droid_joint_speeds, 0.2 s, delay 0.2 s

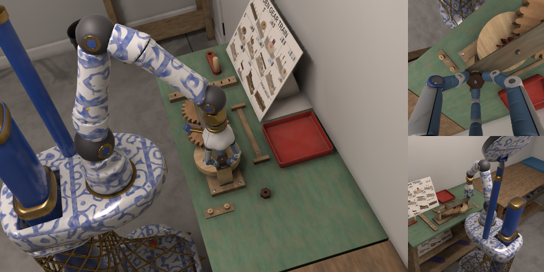R joints -30 14 -48 126 15 45 -54, 398 -82 971, 0 0 -100, 89 45 0, 25, tips 0 -21 145, 18 11 145, -17 9 145. Torso joints 544. Base. Camera 269 -951 2092, 7 66 -75, 96 -25 -13

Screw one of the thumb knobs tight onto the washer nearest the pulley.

[-0.39, 0.21, -0.52, -0.02, 0.34, 0.13, 1.81, 0.93, 0.000, 0.000, 0.000, 0.000, 0.000, 0.000, 0.000, 0.000, 0.000, -0.007, 0.000, 0.000, 0.00]
